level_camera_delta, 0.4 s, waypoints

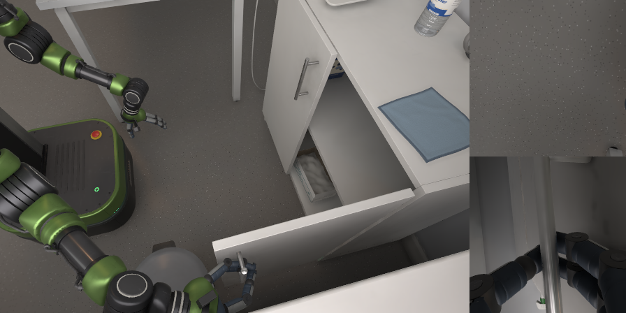R 34 624 76, 77 37 51, -55 0 83, 0, tips 0 -4 144, 12 5 146, -12 5 146. L -365 1000 691, 22 97 5, -95 22 -24, 126, tips 0 75 145, 12 -74 147, -12 -74 147. Camera 1304, 1 87 49, 100 -1 0

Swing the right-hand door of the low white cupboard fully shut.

R482500562500501500500t500504498i500496498m500496498 L500500501
